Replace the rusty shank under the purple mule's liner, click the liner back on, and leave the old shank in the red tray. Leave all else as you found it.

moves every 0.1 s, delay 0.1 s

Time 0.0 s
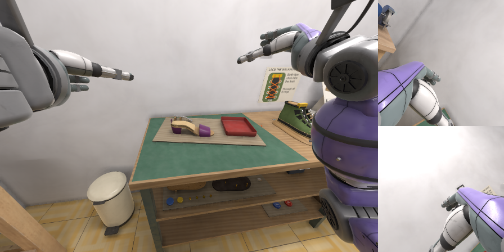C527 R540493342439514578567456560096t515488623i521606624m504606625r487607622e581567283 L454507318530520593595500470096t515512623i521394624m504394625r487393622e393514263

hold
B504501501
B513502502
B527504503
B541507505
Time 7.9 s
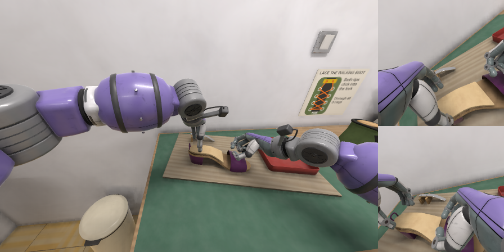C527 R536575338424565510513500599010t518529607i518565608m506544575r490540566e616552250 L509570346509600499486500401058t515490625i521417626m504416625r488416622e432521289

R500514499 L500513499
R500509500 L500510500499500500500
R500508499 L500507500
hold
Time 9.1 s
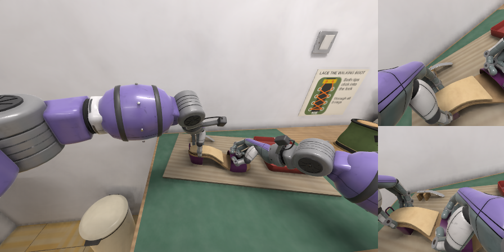C527 R536579338424564511513498599010t518529607i518564607m506544575r490540566e616553250 L509574346509600499486500401046t515485625i521423626m504424626r488428622e433524289

Lt501480496i499512498m500506499r500503499
Lt501480496i499513498m500507499
L500499501i499514498
Ri498505504 L500498501
L500495501
L500493501
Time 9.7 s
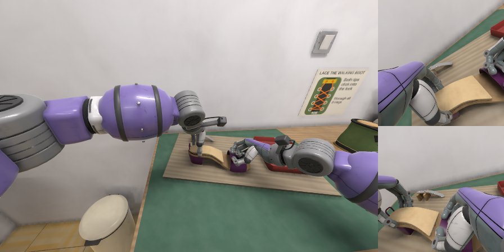C527 R536579338424564511513498599010t518529607i518564608m506544575r490540566e616553249 L509574346509600498486500401044t515484624i521424626m504424625r487428621e432523289

Ri497506504 L500489501
L500490500
R499508500498500500500 L500490500
L500493501
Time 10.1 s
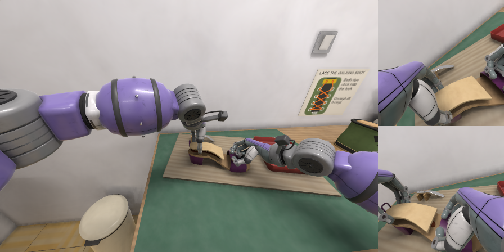C527 R536579338424564511513498599010t518529607i518564608m506544575r490540566e616553250 L509570346509600499486500401044t515484624i521424626m504425625r487428621e433521289

hold
L500499501
R499508500498500500500i497506503
hold
L500500501
R499506500i497507503 L499498501500500499500
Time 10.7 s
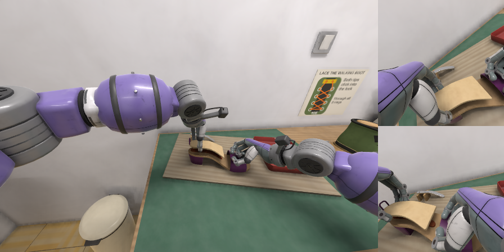C527 R536579338424564512513498599010t518529607i518564607m506544575r490540566e616553249 L509569346509600498486500401044t515484624i521424626m504425625r487428621e433521289

R499503500 L497495500500500498500t500479496
R499498500 L489494496499501493500
R498492500 L479495490497503487500
R494487501499500496500 L466501484495505480500
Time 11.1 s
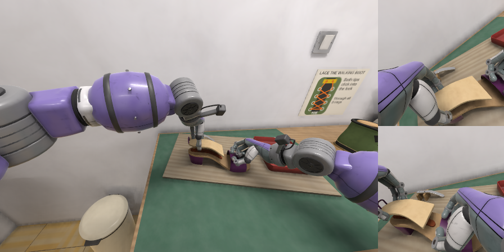C527 R536578338424564511513499599012t518529607i517569610m506544575r490540566e616553250 L506567344515599498485500401044t515484624i521424626m504425625r487428621e424522286

R490485502499500492500i500498499 L458508480494506474500
R485488504498500485500i501495498 L452514478492507470500
R480493506498500479500i501494498e478502538 L451516477492507469500
R474495508497500474500i501496498e468500549 L453515478492507470500
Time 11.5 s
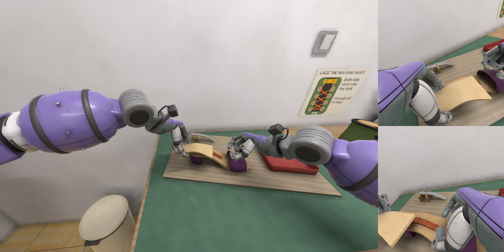C527 R532573339435575509513500599012t518529607i517568609m506544575r490540566e611554260 L490569336549586486476498403044t515484624i521424626m504425625r487428621e397537271

R471496509497501472500e460497553 L458514480493506473500
R471497510497501471500e452493554 L469510486495504479500
R472499509498500471500e450488549 L480507491497502487500
R474499508498500473500e451485541 L491503496499501494500
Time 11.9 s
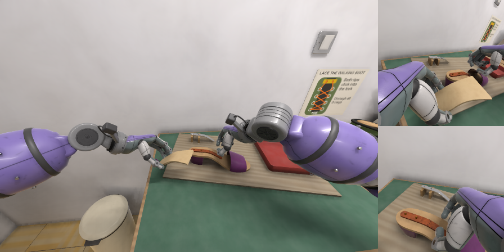C527 R522573342469595506514498599010t518529607i518565608m506544575r490540566e593551281 L476573328573564476469500405044t515484624i521424626m504425625r487428621e386548258

R477499507498500477500e455484532
R482499505499501483500 L500500500499501499500
R490500503499501489500
R495500501 L501500500500500500500
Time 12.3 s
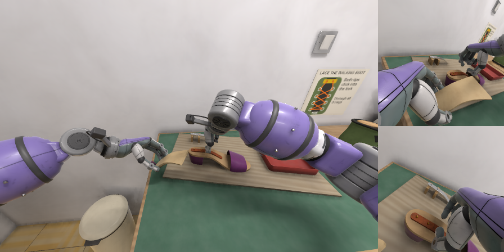C527 R514573345497600504514497599010t518529607i518565608m506544575r490540566e579546291 L475574327575561474468500405044t515484624i521424626m504425625r487428621e386549257

R498500500500499498500
hold
R501500500500500500500
R500501500
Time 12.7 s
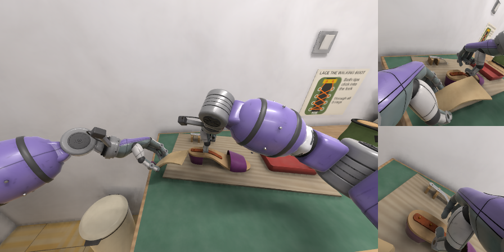C527 R513573345501600503513497599010t518529607i518565608m506544575r490540566e578546291 L475574327575561475468500405044t515484624i521424626m504425625r487428621e386549257

R500503500 Lt499480496
R500506500
R500510500
R500512500
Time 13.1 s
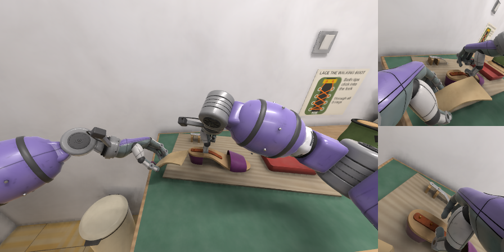C527 R514575345500600503513497599010t518529607i518565608m506544575r490540566e578547291 L475574327575561475468500405044t513484624i521425626m504425625r487428621e386549257

R500511500
R500508501
R500506500
R500505500
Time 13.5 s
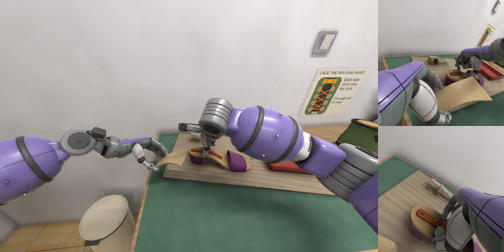C527 R514579345500600503513497599010t518529607i518565608m506544575r490540566e578549290 L475574327575561475468500405044t513484624i521425626m504425625r487428621e386549257

hold
Lt502479496
Rt500501500i500497500 L500501500
Rt500503500i500495500
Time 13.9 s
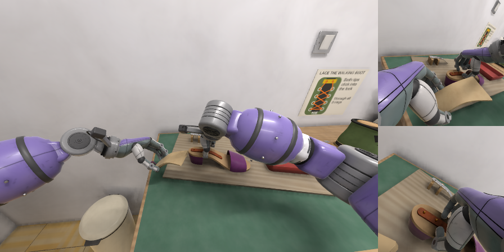C527 R514579345500600503513497599010t518529606i518565608m506544575r490540566e578549290 L475574327575561475468500405044t514484624i521425626m504425625r487428621e386549257

hold
Rt500503500i501495500
Rt500503500i501495500
Rt500498500i500498500
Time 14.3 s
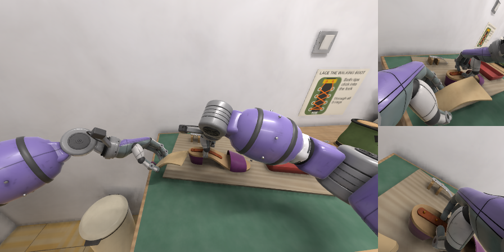C527 R514579345500600503513497599005t517531606i518559608m506544575r490540566e578549290 L475574327575561475468500405044t514484624i521425626m504425625r487428621e386549257

Rt500501499i500498499m500500499r500500499
Rt500502498i500497498m500500497r500500497
Rt501504499
R500499500t501504499i501496499m500500497r500500497
R500497500i501495498m500500497r500500497
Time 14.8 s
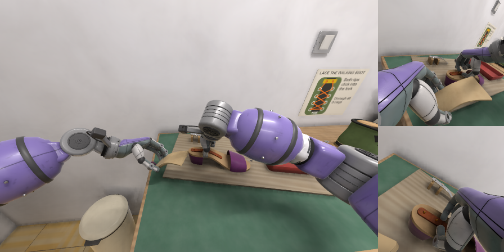C527 R514579345500600503513497599004t518532606i518559608m506544571r490540563e578549290 L475574327575561475468500405044t514484624i521425626m504425625r487428621e386549257

R500492500t500505498i501493497m500500497
R500487500t500506497m500500497r500500497
R500480500t500507496i501492496m500500497
R500476500
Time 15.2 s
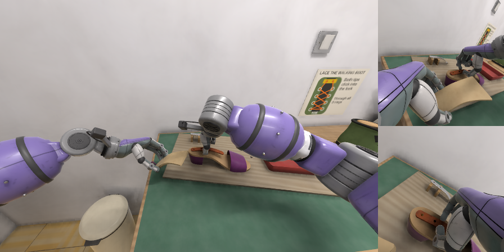C527 R514574345500600503513497599004t518532607i518559608m506544567r490540560e578547291 L475574327575561475468500405044t514484624i521425626m504425625r487428621e386549257

R500478500t501508496i502491496m500500497r500501498
R500484500e499489502
R500491500
R500496500t500508495m500501498r500501498
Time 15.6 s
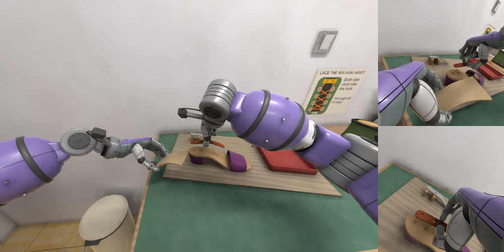C527 R514567345500600503513497599004t518532607i519559609m506544565r490541558e577543292 L475574327575561475468500405044t514484624i521425626m504425625r487428621e386549257

hold
hold
R506500501500501500500
R513501502500502500500
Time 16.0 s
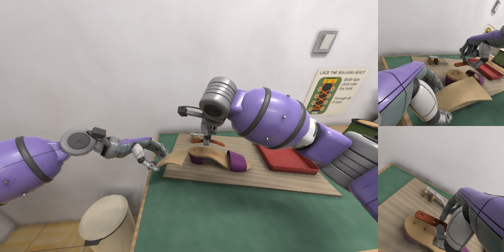C527 R514566345500600503514497599004t518533607i519559609m506545563r490542556e578543292 L475574327575561475468500405044t514484624i521425626m504425625r487428621e386549257

R525502503499504500500
R536502505499506499500
R549502507499508499500
R557503508499510498500e531498481
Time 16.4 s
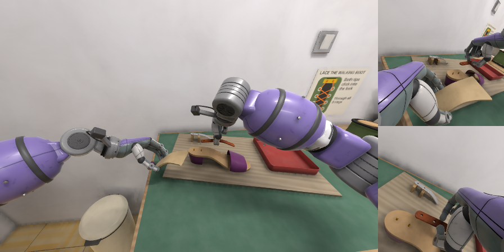C527 R528567347501600502522498598004t518533607i519559609m506545563r490542556e586544287 L475574327575561475468500405044t514484624i521425626m504425625r487428621e386549257

R562503508499510498500e530496480
R563502508499511498500e529497479
R564504508498511498500e526499479
R563503508498510498500e522497481
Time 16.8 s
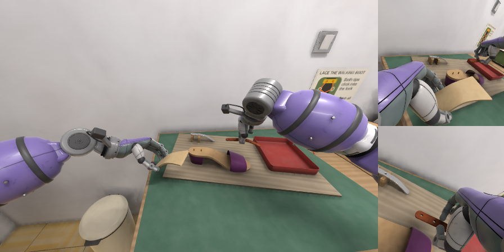C527 R554569350504600499536499593004t518533607i519559609m506545563r490542556e598543279 L475574327575561475468500405044t514484624i521425626m504425625r487428621e386549257

R564503509499511498500e520497481
R566504509499511498500
R560506508499510498500
R552511506499509498500
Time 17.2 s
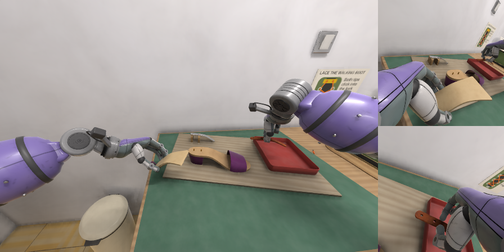C527 R581571353506600496550500587004t518533607i519559609m506545563r490542556e605542272 L475574327575561475468500405044t514484624i521425626m504425625r487428621e386549257

R538517505500507499500
R528523503500505499500
R514527502
R506527501
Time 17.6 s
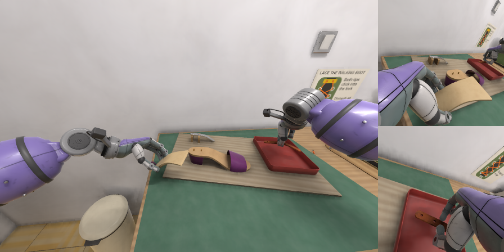C527 R593579355507600495556500583004t518533607i519559609m506545563r490542556e607545268 L475574327575561475468500405044t514484624i521425626m504425625r487428621e386549257

R501523500
R500516500
R499509500e501500499
R499505500t501506497i501493496r500501500
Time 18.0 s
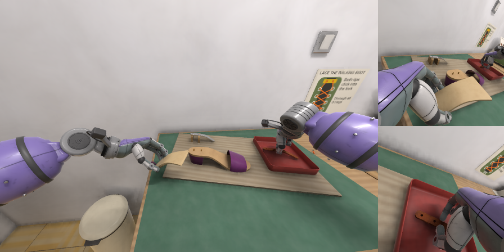C527 R593586355507600495556500583004t518533607i519559609m506545563r490542556e607547268 L475574327575561475468500405044t514484624i521425626m504425625r487428621e386549257

Rt500502499i500498499r500501500
Rt500499500i500501500r500499500
Rt500498500r500499500
Rt500497500i500502500
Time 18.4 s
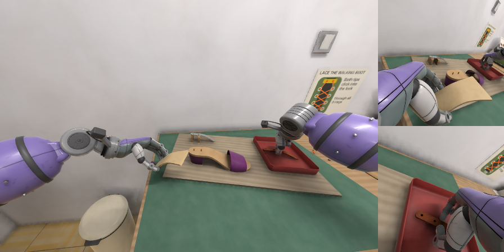C527 R593587355507600496556500583005t518532606i519560609m506545563r490542556e607546267 L475574327575561475468500405044t514484624i521425626m504425625r487428621e386549257

Rt500497501i500503500
Rt500496500i499506500m500500502r500500502
Rt500499500m500499505r500499505
Ri499502499m500500506r500499505 Lt503479496i500512497r500502500
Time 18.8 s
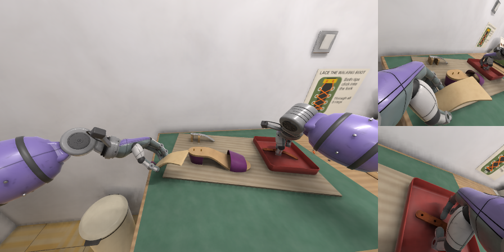C527 R593587355507600495556500583012t518528607i518565609m506544565r490542558e607546267 L475574327575561475468500405044t514484624i521425626m504425625r487428621e386549257

Rm500500506r500499506
Rm500500506r500499505
hold
Rr500500502
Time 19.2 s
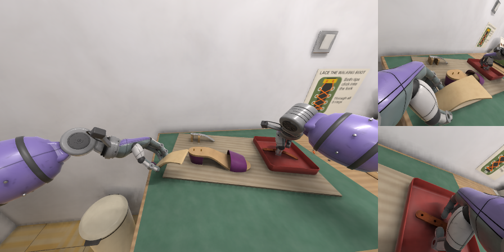C527 R593587355507600496556500583011t518529607i518565608m506544573r490540565e607546267 L475574327575561475468500405044t515484624i521424625m504425625r487428622e386549257

Rm500500501 Lt500479496m500506498r501502500
hold
hold
R500497500
R500493500
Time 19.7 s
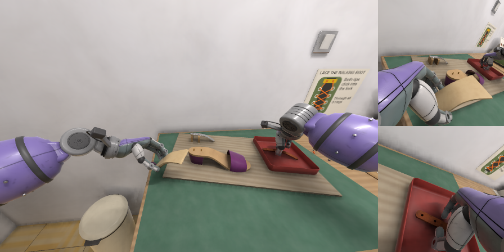C527 R593586355507600495556500583010t518529607i518565608m506544574r490540566e607546267 L475574327575561475468500405044t515484624i521425625m504425625r488428622e386549257

R500485500
R499478501
R493475502500499500500
R485476505500498501500
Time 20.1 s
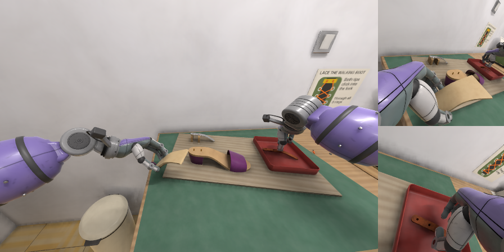C527 R592578355507600496555500583010t518529607i518565608m506544574r490540566e607544269 L475574327575561475468500405044t515484624i521425625m504425625r488428622e386549257

R474480509501496501500
R462485513501494501500
R450493516502491502500e479498522 Li500512498r500503499
R441498520502490502500e474499524
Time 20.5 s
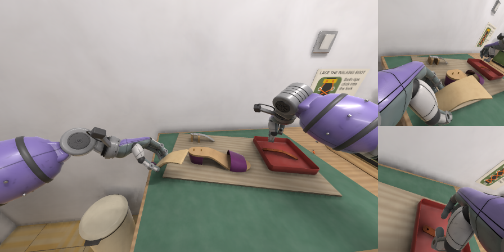C527 R577572360505600498548499588010t518529607i518565608m506544574r490540566e600543276 L475574327575561475468500405044t515484624i521425625m504425625r488428622e386549257

R439501520502490502500e470502525
R438502521502489503500e468503524
R437501521503489503500e466501523
R437501521503489503500
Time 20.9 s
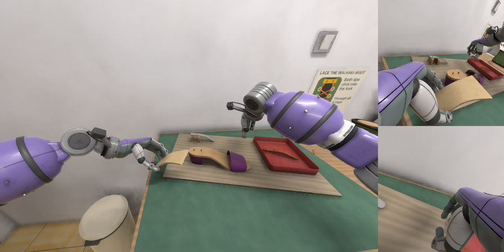C527 R552573369502600501534498594010t518529607i518565608m506544574r490540566e587543286 L475574327575561475468500405044t515484624i521425625m504425625r488428621e386549257

R436502521503489503500
R440502520503490503500
R445504518503491502500
R453506515502492502500
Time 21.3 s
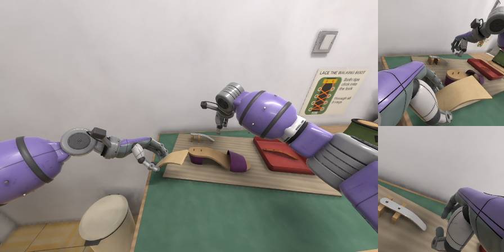C527 R527574378498600504521496598010t518529607i518565608m506544574r490540566e570544294 L475574327575561475468500405044t515484624i521425625m504425625r488428621e386549257

R464508512502494502500e473500508
R475508509502496501500e482500504
R487507505
R494506502
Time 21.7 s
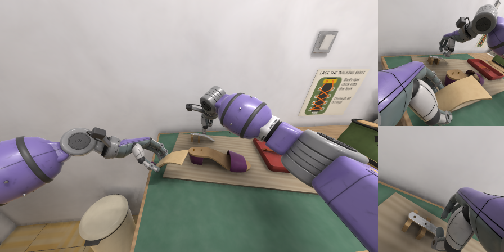C527 R515577382496600506514495599010t518529607i518565608m506544574r490540566e561544297 L475574327575561475468500405044t515484624i521425625m504425625r488428621e386549257

R499504501500499501500
Lt499479496
R501500500500500500500
hold
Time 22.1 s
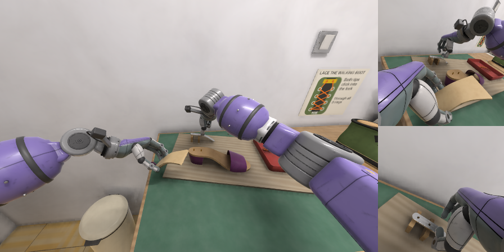C527 R515578382496600506514495599010t518529607i518565608m506544574r490540566e561545297 L475574327575561475468500405044t514484624i521425625m504425625r487428621e386549257

hold
R500502500
R500506499
R501510499
R501511499500500499500
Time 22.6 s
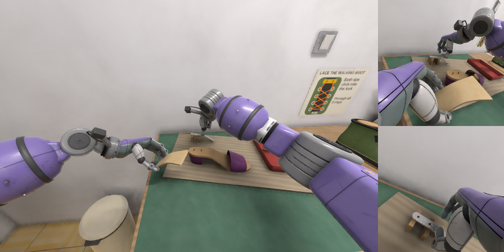C527 R515579382496600506514495599010t518529607i518565608m506544574r490540566e561546297 L475574327575561475468500405044t514484624i521425625m504425625r487428621e386549257

R501510500
R500509500 Lt501480496
R500507500
R500504500
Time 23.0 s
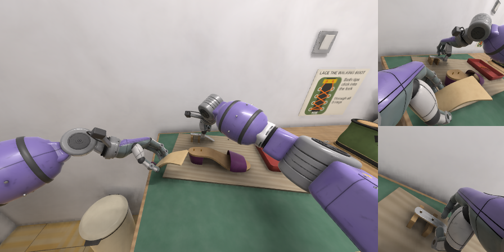C527 R515584381497600506514495599010t518529607i518565608m506544574r490540566e561548296 L475574327575561475468500405044t514484624i521425625m504425625r487428621e386549257

R500502500
Rt499503500i500497500
Rt499505500i500495500
Rt500505500
